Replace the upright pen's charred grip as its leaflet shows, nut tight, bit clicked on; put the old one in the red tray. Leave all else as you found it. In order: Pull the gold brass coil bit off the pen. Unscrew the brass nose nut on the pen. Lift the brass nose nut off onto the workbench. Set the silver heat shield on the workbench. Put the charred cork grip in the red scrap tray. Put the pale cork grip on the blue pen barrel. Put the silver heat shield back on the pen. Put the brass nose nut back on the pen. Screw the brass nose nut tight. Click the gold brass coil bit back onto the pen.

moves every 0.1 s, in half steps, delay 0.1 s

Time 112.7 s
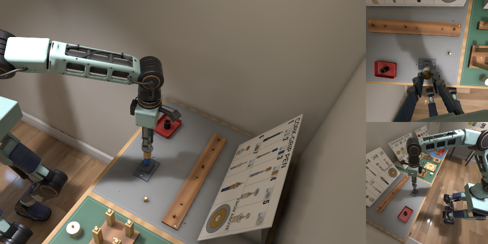C547 R496704410500600500475500403024e409621401

R499502502500614500500
R499502502500614500500
R502502501502614501500
R502502501502614501500
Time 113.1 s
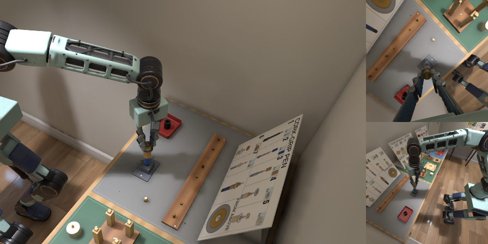C547 R495704410500600500406500466024e409619407

R502502501502614501500
R500502500500614500500
R500502500500614500500
R500502500502614501500
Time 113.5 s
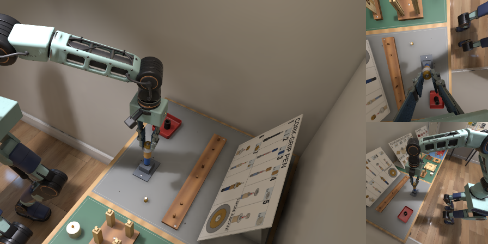C547 R496704410500600500413500549024e409618412

R500502500502614501500
R499502502502614501500
R499502502502616501500
R500502500502614501500
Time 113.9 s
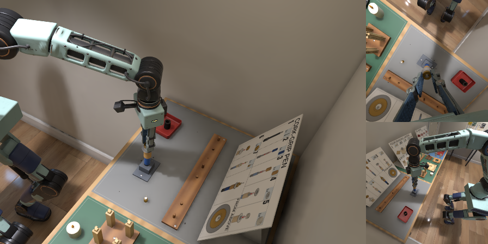C547 R496704410501600500470500595024e409617415

R502502501502614501500
R502502501502614501500
R500502503502612501500
R499502502502614501500
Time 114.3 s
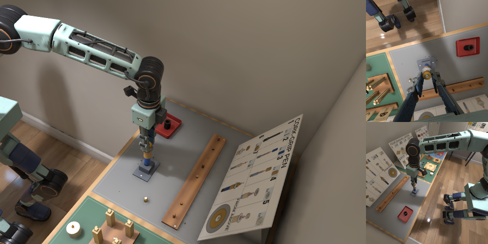C547 R496704410500600499562500579024e410618421

R500504500502614501500
R500504500502614501500
R500504500502614501500
R500504500500614500500
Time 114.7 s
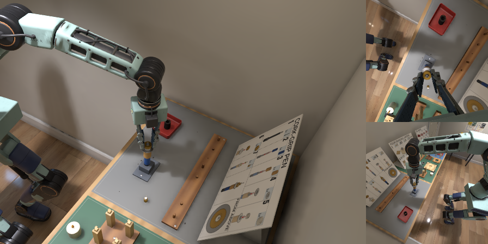C547 R496704410500600500599500516024e410618425

R500504500500614500500
R500504500500614503500
R500504500500614503500
R500504500502616501500
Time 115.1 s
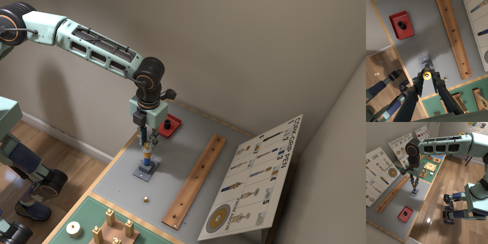C547 R496704410500600500569500428024e411620431

R499504502502616501500
R499504502502614501500
R500504500500580503500
R500504500502536501500
